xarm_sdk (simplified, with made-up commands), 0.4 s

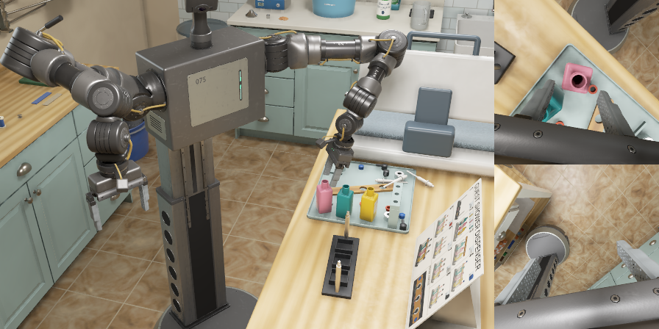R 418 -476 407, 0 0 -100, 0 -100 0, 110. L 320 299 138, -12 -23 -97, -90 44 0, 62. Base. Camera 1488 -884 1230, -69 50 -53, 60 80 -3
right.set_servo_cartesian([417.8, -476.3, 407.3, -180.0, 0.0, 0.0])
right.set_gripper_position(850)
left.set_servo_cartesian([320.1, 299.0, 137.7, 179.7, -14.9, -116.2])
left.set_gripper_position(478)
base.move(0.0, 0.0, 0.0)

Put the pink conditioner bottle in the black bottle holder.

right.set_servo_cartesian([417.6, -476.0, 407.4, -180.0, 0.0, 0.0])
left.set_servo_cartesian([315.7, 291.2, 104.3, 179.8, -15.0, -116.2])
base.move(-0.1, 0.0, 0.0)
